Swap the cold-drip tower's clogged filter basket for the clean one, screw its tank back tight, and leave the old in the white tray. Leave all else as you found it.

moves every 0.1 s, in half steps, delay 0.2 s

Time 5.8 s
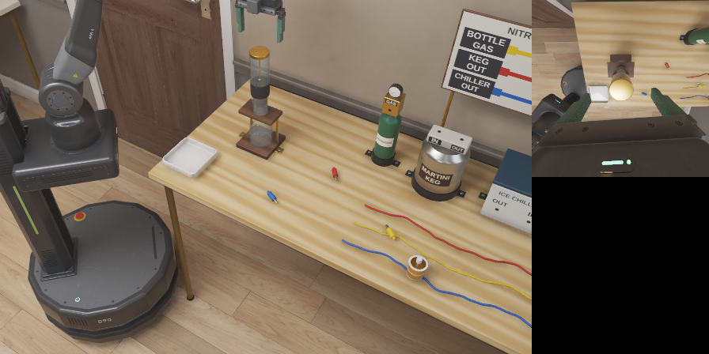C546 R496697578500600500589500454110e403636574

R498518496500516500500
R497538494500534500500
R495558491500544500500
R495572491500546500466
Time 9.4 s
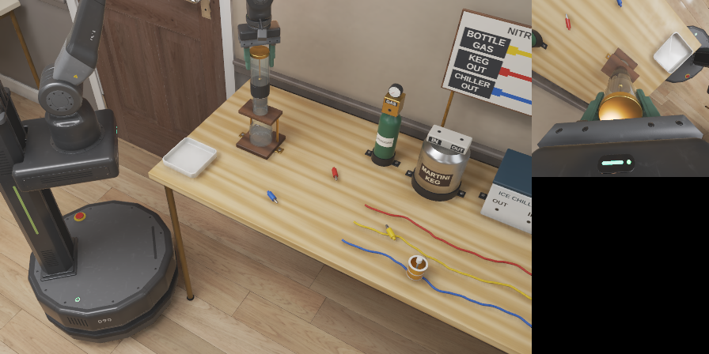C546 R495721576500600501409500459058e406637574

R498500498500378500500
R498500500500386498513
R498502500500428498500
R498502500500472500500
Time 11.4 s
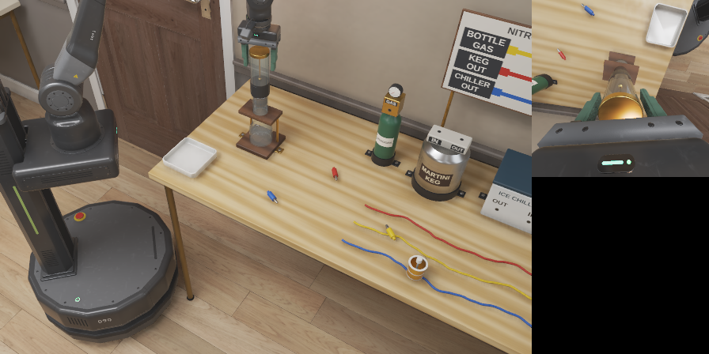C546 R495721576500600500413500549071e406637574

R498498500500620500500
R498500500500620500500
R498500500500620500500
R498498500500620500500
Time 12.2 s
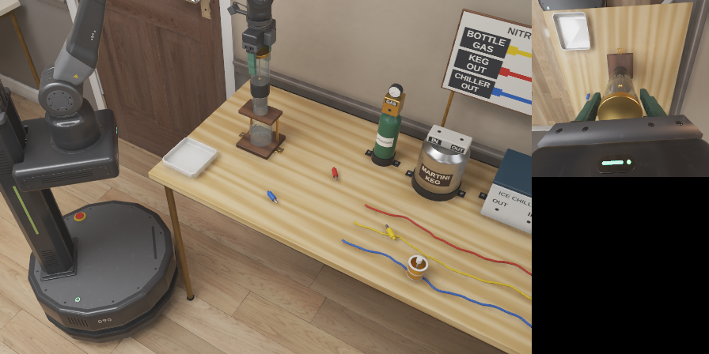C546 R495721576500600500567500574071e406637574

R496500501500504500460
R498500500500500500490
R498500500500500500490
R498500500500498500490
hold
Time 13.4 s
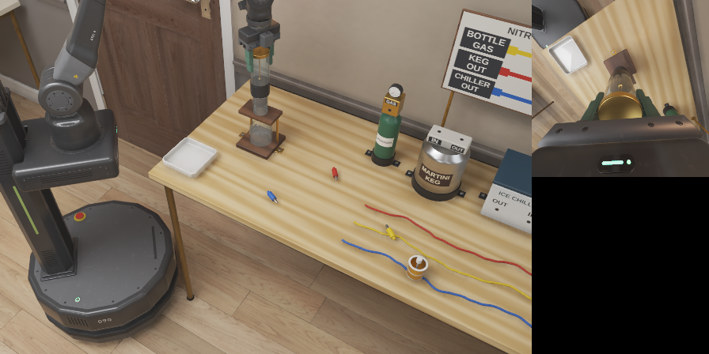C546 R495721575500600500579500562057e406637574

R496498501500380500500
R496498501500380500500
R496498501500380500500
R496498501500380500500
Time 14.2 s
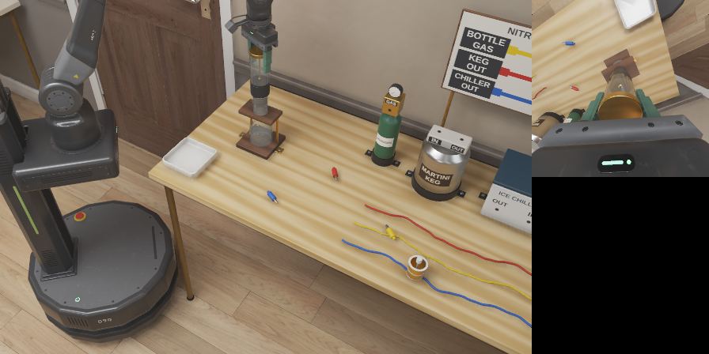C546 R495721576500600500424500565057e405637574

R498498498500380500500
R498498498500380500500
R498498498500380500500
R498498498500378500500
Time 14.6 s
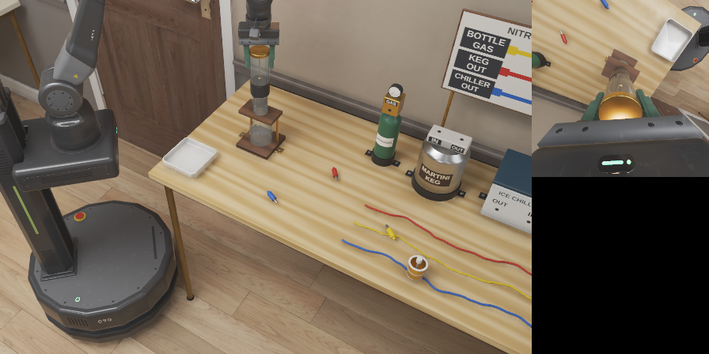C546 R495721576500600500402500481057e405637574

R498498498500378500500
R500498498500380500500
R500498498500388500513
R500500498500430500500
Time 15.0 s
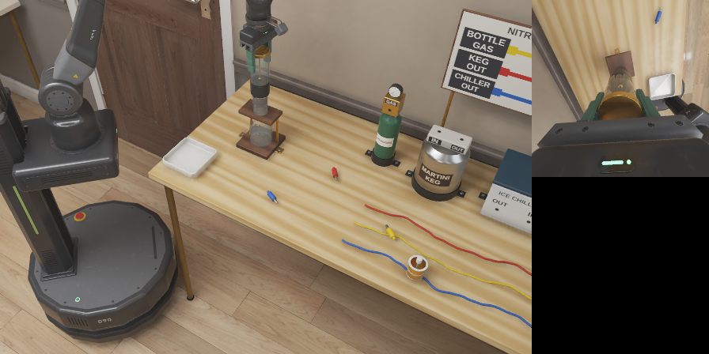C546 R495721576500600500455500411057e405637574

R500500498500474500500
hold
R498498500500510500500
R496496501500552500500
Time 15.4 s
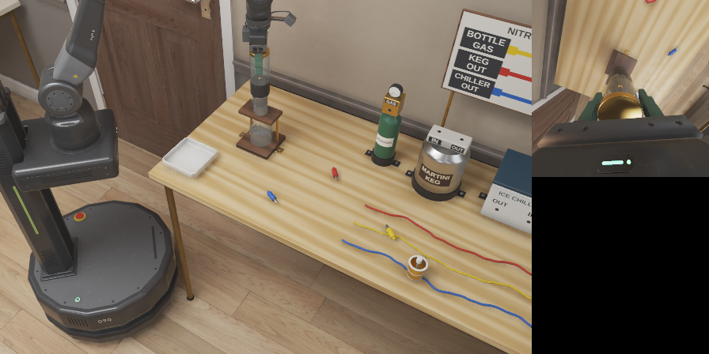C546 R495721575500600500496500400070e406637574

R496498501500594500500
R498500500500616500500
R498500500500620500500
R498498500500620500500
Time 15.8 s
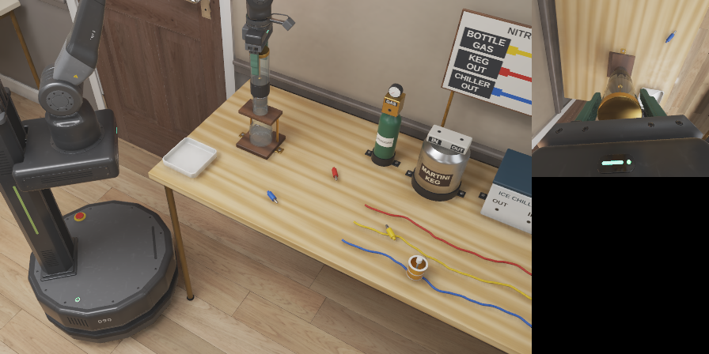C546 R495721575500600500451500413070e405637574

R498498500500620500500
R498498500500620500500
R498498500500620500500
R498498500500620500500
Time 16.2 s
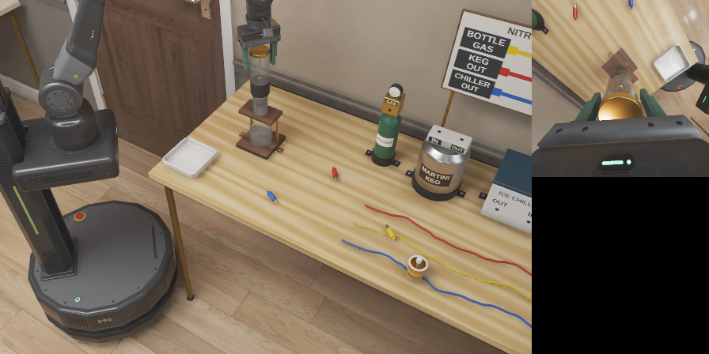C546 R495721575500600500401500485070e405637574

R498498500500620500500
R498500500500620500500
R498500498500620500500
R498498498500620500500
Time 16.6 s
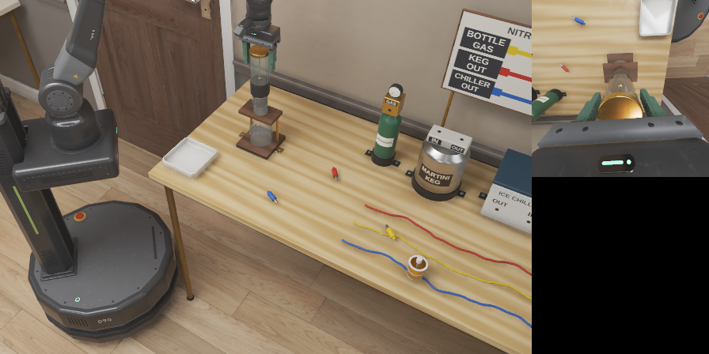C546 R495721576500600500426500568070e405637574

R498498500500620500500
R498498500500620500500
R498498500500612500460
R498498500500570500460
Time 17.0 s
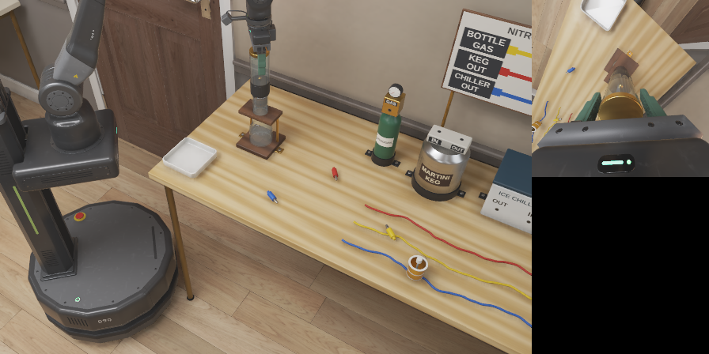C546 R495721576500600500507500600070e405637574

R498500500502526500460
hold
R498498498500500500460
R498498500500498500490
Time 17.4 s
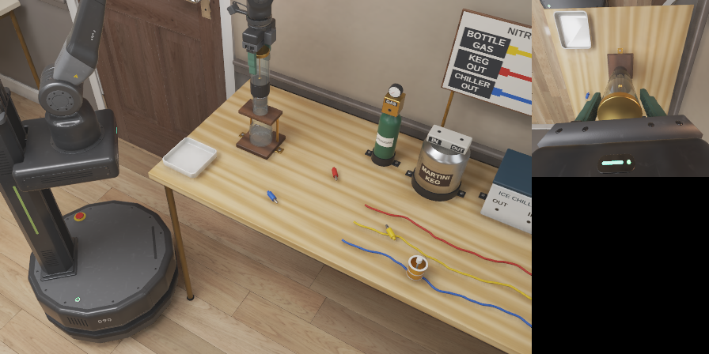C546 R495721575500600500548500588058e406637574

R498498500500490500490
R498498500500450500490
R498496500500406500500
R498496500500384500500
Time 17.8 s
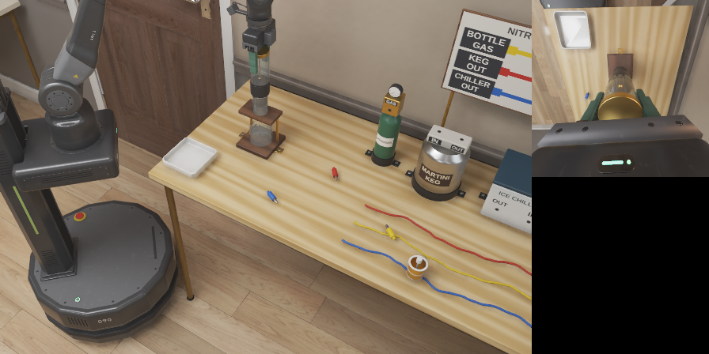C546 R495721575500600500541500591058e406637574

R498496500500380500500
R498496500500380500500
R498496498500380500500
R498496498500380500500
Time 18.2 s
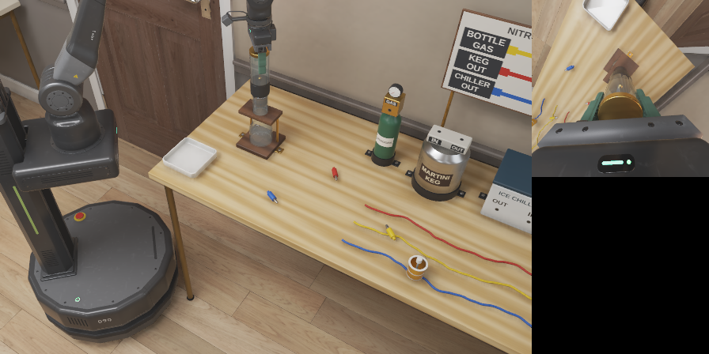C546 R495721576500600500459500591058e406637574

R498496498500380500500
R498496498500380500500
R498496498500380500500
R498496500500380500500
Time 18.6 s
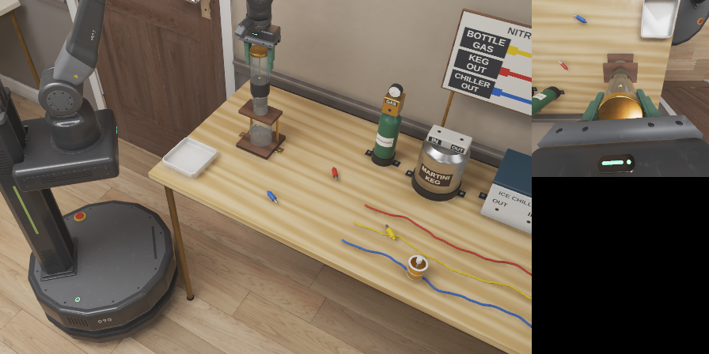C546 R495721576500600500403500525058e405637574

R498494500500380500500
R498494498500380500500
R498492498500380500500
R498490498500380500500
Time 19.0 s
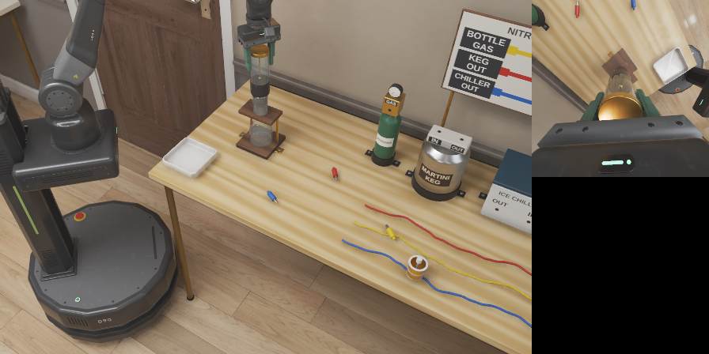C546 R495720576500600500420500440058e405637574

R498492500500388500500
R498494500500430500500
R498498500500474500500
hold
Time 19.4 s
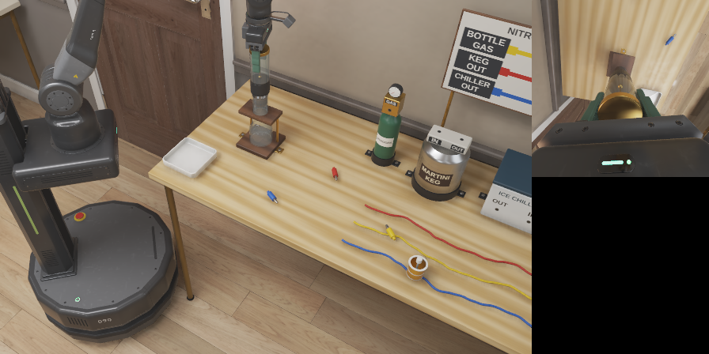C546 R495719575500600500491500400058e405637574

R498498500
R498494500
R498478500
R498458496
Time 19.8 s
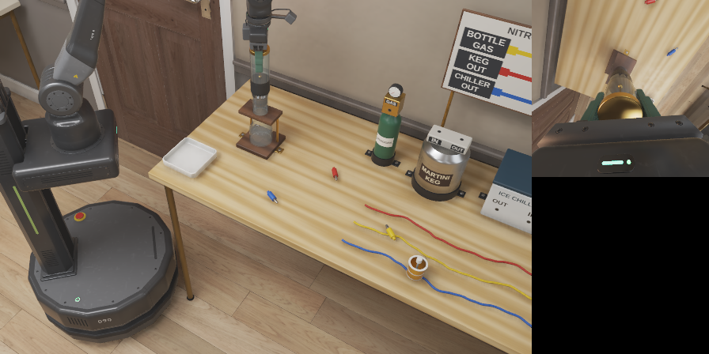C546 R495719575500600500495500400058e405637574

R494436487500504500500
R494428469500510500500
R490446441500512500500
R487478417500514500500
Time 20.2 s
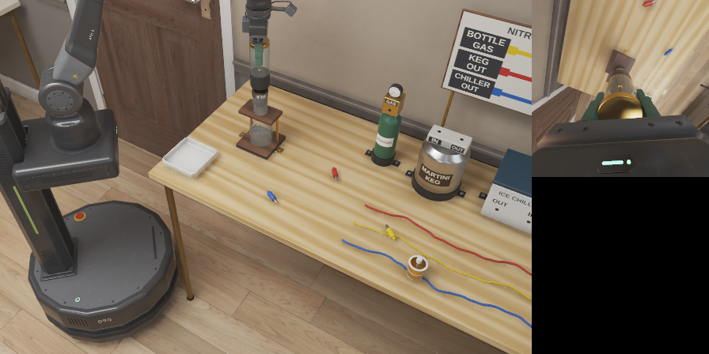C546 R495709574500600500493500400058e403635572

R488514407500516500500
R489542411500518500500
R488564421500516500500
R489576433498514500500
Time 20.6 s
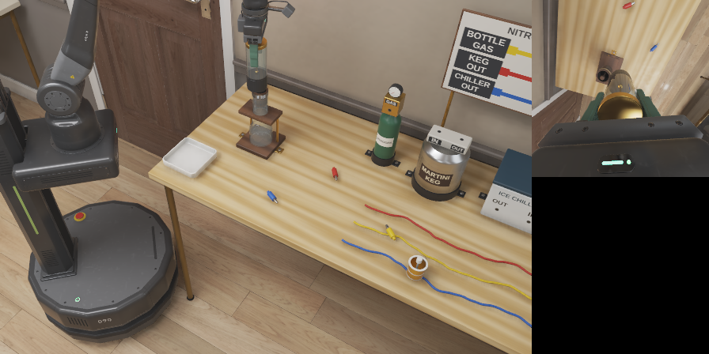C546 R493707556500600500482500402058e402634566

R491586447498512500500
R492592457500510500500
R491594465500510498500
R492598471500512498500
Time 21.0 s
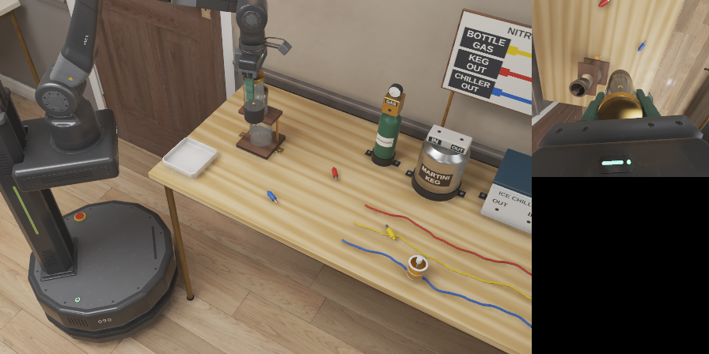C546 R491725542499600500472500404058e406637561

R495600478500514500500
R496600484500514500500
R497600490498512500500
R495598493498508500500
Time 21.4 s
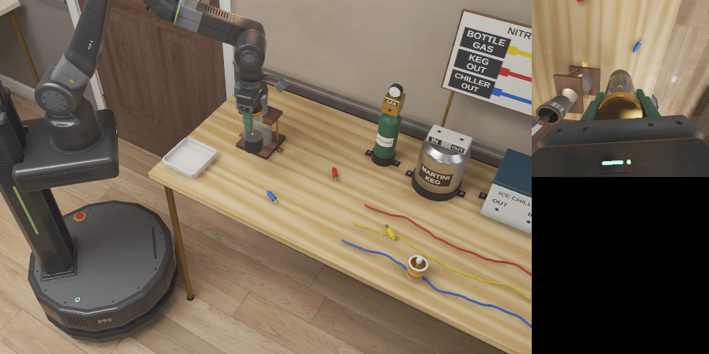C546 R490747536500600501463500407058e414642558

R498586496500504498500
R498566498
R498542500
R496526501
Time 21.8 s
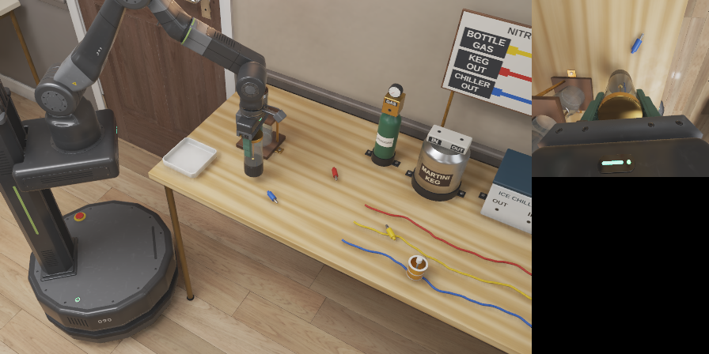C546 R490768535500600500458500409058e423649557

R498510502
hold
hold
R498500500
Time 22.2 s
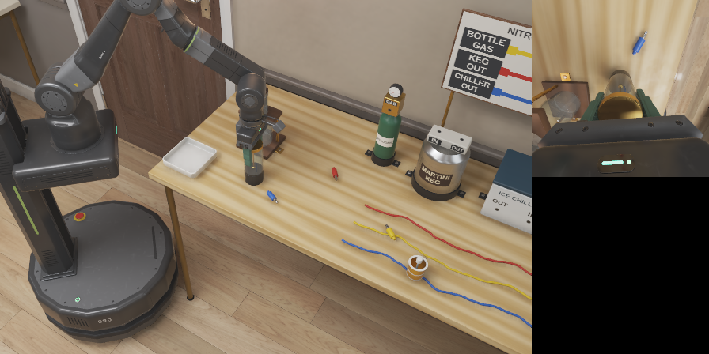C546 R490773535500600500458500409058e425651557

R498500500500500500520
hold
hold
hold
hold
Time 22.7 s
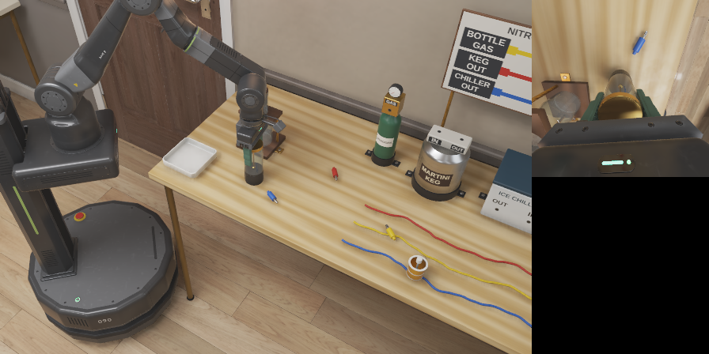C546 R490773535500600500458500409072e425651557

hold
R498494500
R498476500
R498454502
R498428502
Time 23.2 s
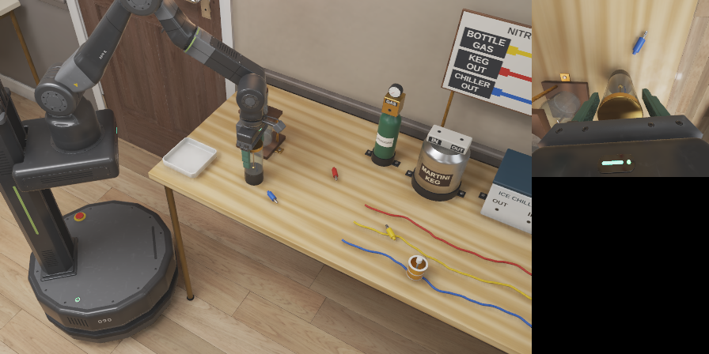C546 R490772535500600500458500409078e424650557

R499410504
R499400510
R500398518
R502402528
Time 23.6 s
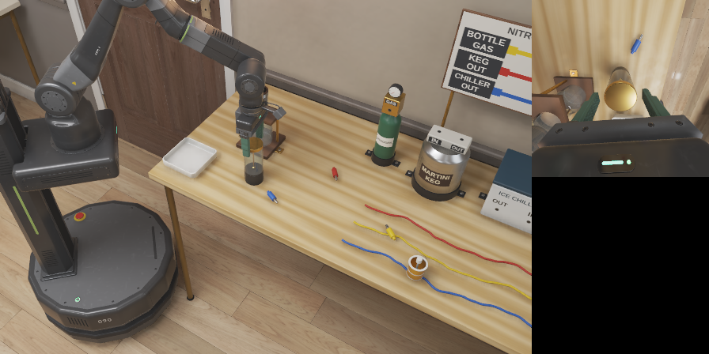C546 R490756535500600500458500409078e416643558

R503406540
R505416556
R507428570500500500460
R507452586500500500460
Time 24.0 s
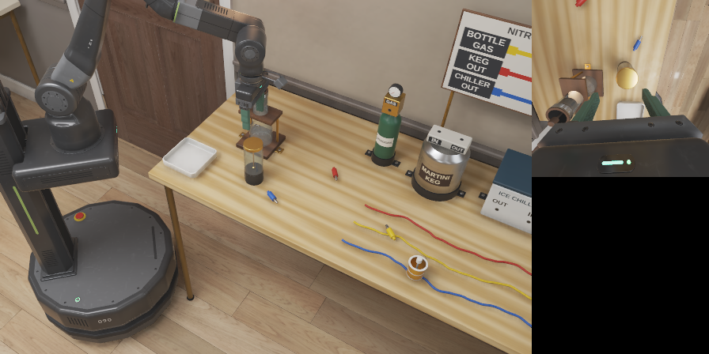C546 R491735542500600500458500409078e408638562

R508474594500500500460
R510500597
R510522593502500500475
R508544576
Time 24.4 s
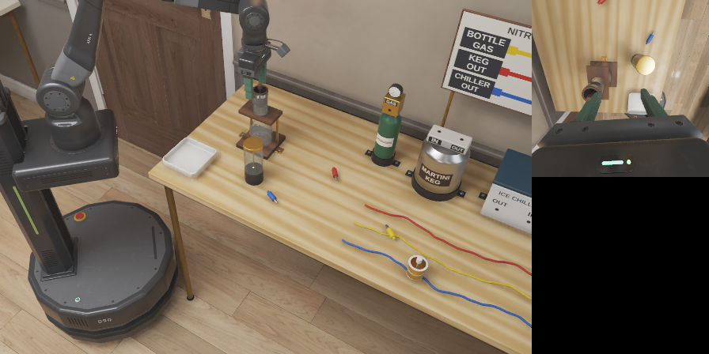C546 R493727561500600499458499409051e406637570

R503556552
R501550526
R499534508
R498518498
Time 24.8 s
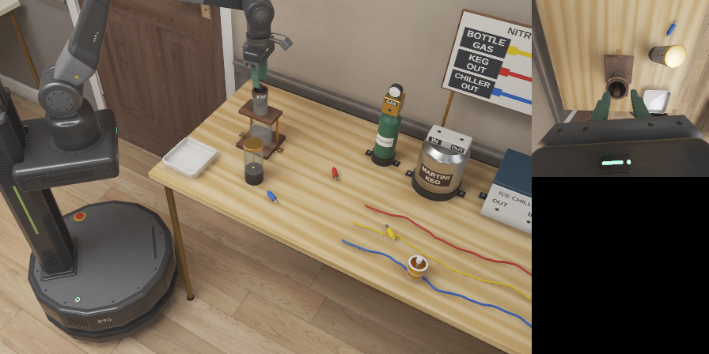C546 R495737575500600500458500409037e410640575

R498506498500500500500
hold
R498498500500500500464
hold
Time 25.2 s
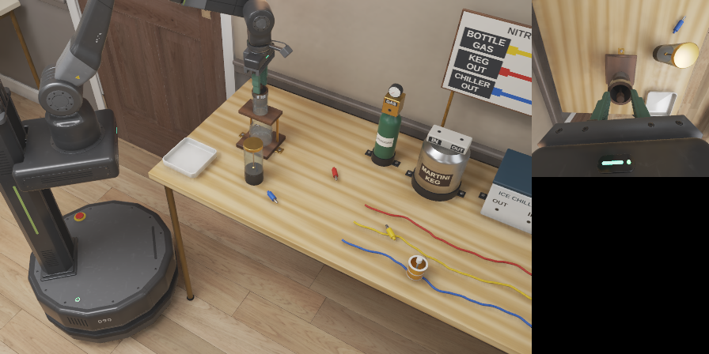C546 R495740576500600500458500409037e411641575

R498498498
hold
hold
hold
R498498500
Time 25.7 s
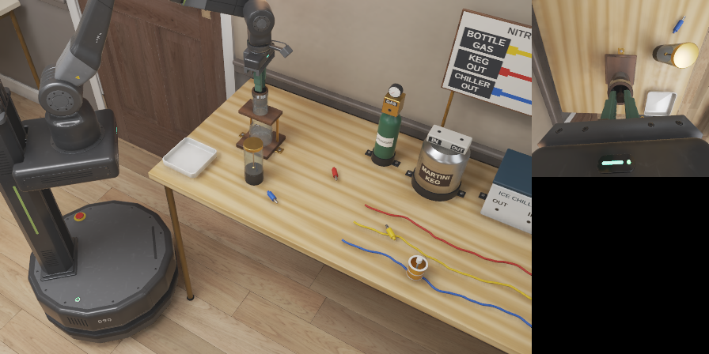C546 R495740575500600500458500409013e411641575

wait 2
R498476500
R498450500
R496426499
R487416496
R460432487
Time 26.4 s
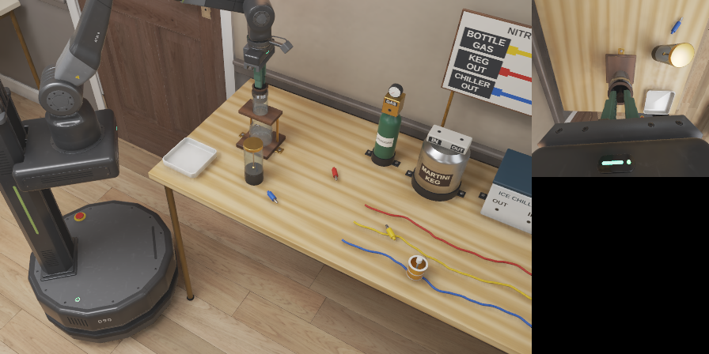C546 R495733576500600500458500409013e408639575

R432462476
R411494469
R401518464
R401538464
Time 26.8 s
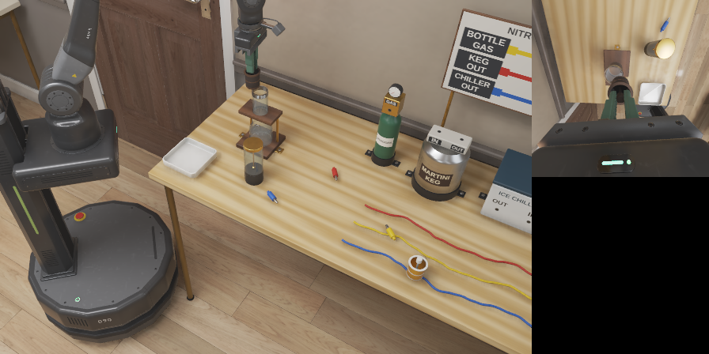C546 R485722572500600500458500409013e395631571

R405548466
R409556469
R414564471
R420572472
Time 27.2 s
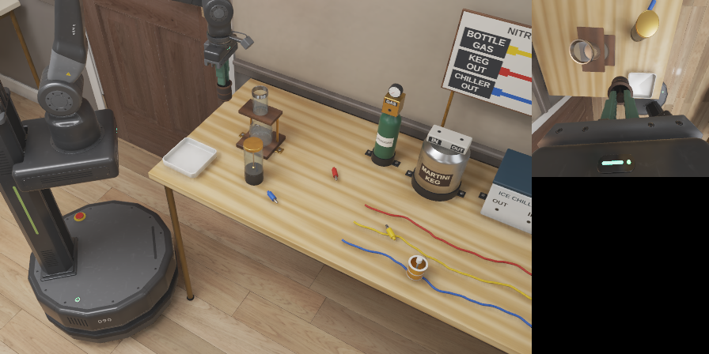C546 R464730565500600500458500409013e382627568

R428578475
R437586478
R445592481
R456596486
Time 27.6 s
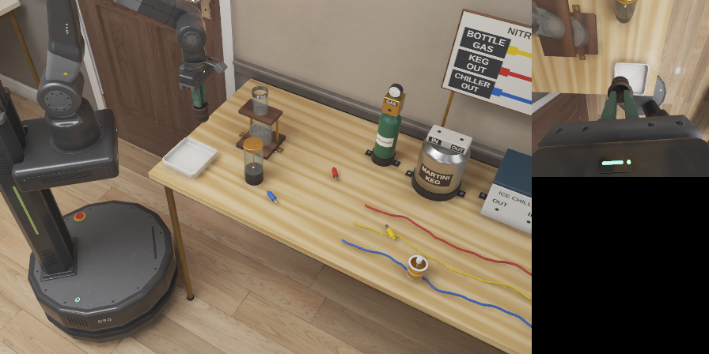C546 R448747559500600500458500409013e380626567

R468596490
R481578494
R492554497
R496526499
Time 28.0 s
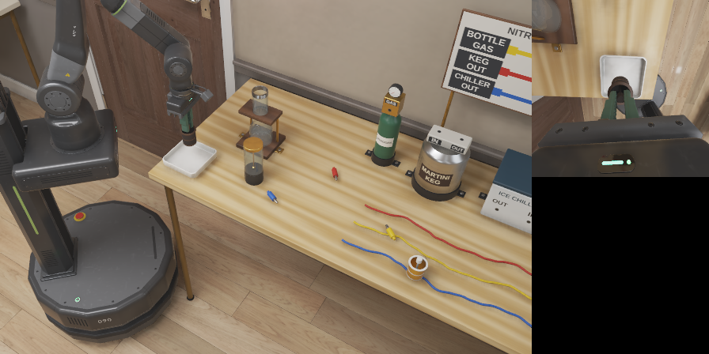C546 R439768556500600500458500409013e394631568

hold
hold
R500498500
R500500500
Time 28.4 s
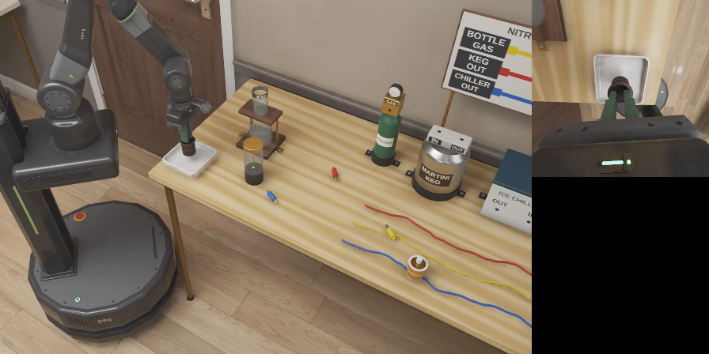C546 R439773556500600500458500409013e397632568

R500510500
R498528500
R498538500
R498532500
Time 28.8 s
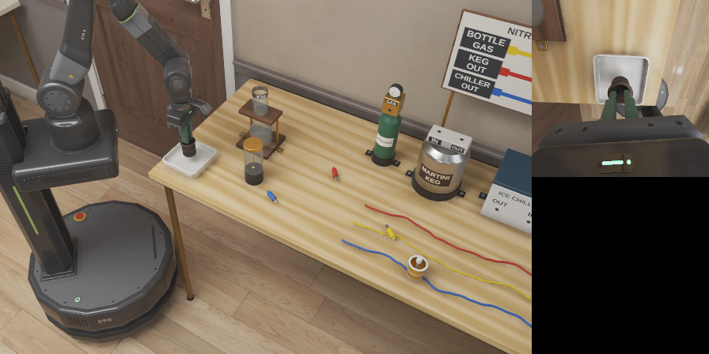C546 R439776556500600500458500409013e400634568

R498520500500500500523
hold
hold
hold
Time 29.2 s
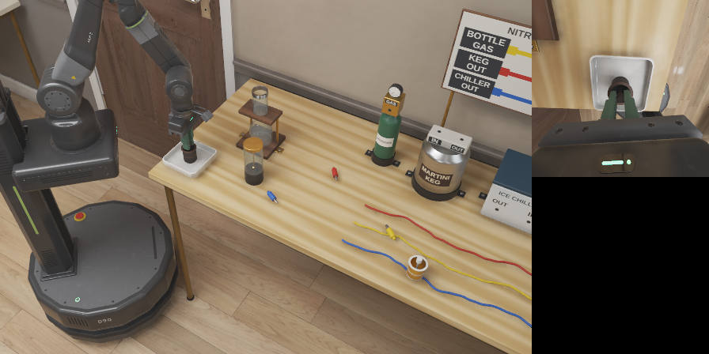C546 R439780556500600500458500409018e405636569

hold
hold
R500490500
R500476500
R498460500
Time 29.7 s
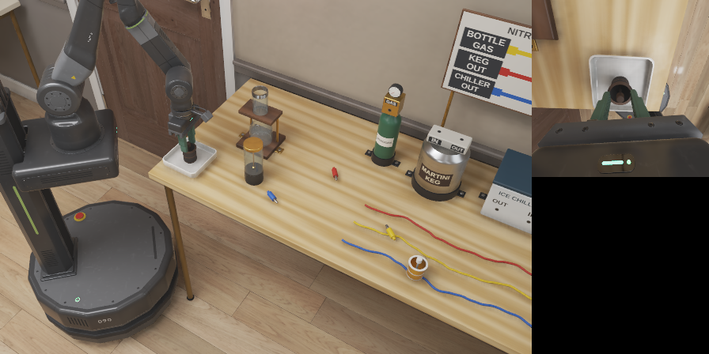C546 R439781556500600500458500409036e405636569

R498448500
R500448500500500500517
R500458500
R498474500
